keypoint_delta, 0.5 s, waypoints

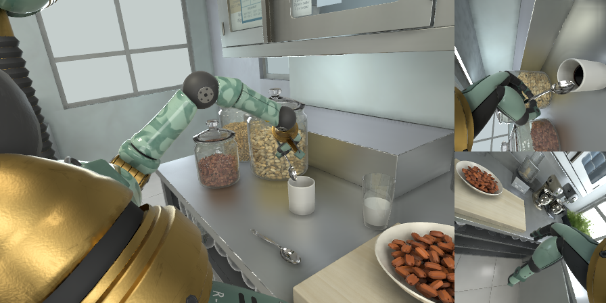R 11 192 83, 0 100 0, 100 0 -7, 81, tips 13 -10 103, 18 89 104, 3 90 105. L 128 318 796, -34 83 45, -70 9 -70, 0, tips 14 -28 90, 16 -44 92, 5 -36 60. Camera 504, -4 34 94, 99 11 0

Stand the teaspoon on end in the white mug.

R500500501501500499501499499 L539506511485487512492485518t500499500i500502499m500500501
